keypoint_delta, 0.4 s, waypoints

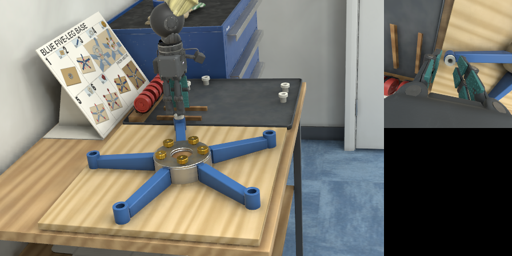R -96 564 1387, 0 100 0, -26 0 -97, 38. Base. Camera 657, -4 42 91, 99 10 0

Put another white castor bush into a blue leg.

R533465650499500500499501500 B500500500
